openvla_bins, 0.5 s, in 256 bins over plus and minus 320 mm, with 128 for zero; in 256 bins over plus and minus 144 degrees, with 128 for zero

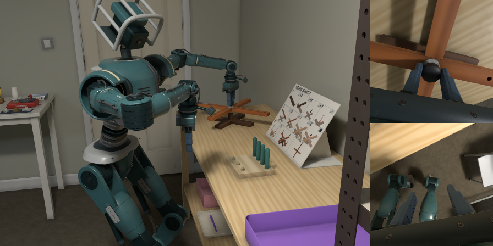R 16 79 1346, 4 95 31, -3 31 -95, 58. L 262 -117 2104, 4 95 30, -57 27 -78, 33. Base. Camera 659, -3 -95 -31

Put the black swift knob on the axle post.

128 128 128 128 128 128 134 128 128 128 130 180 145 0 128 128 128
